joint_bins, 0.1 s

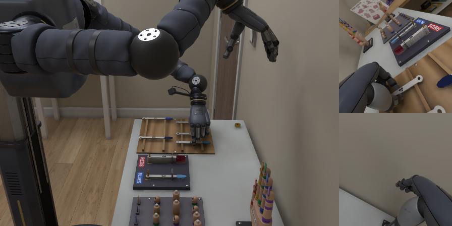R joints 93 21 -70 90 -122 95 -119, 608 -50 425, 0 0 -100, 100 0 0, 96, tips 15 -12 123, 21 106 124, 4 106 125, -13 107 122, -28 104 102. L joints 44 46 -71 83 103 -50 -72, 477 167 18, 0 -9 -100, -5 99 -9, 2, tips 15 -35 125, 16 -59 126, 6 -44 74, -10 -40 66, -21 -39 60. Torso joints 770. Camera 449 -951 699, -5 89 -45, 100 6 0

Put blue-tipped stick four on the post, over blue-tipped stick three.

128 128 128 128 128 128 128 255 128 128 128 128 128 128 128 128 128 128 128 128 128 128 128 128 128 128 128 128 128 128 0 128 128 128 128 128 128 128 128 128 128 128 127 128 128 127 128
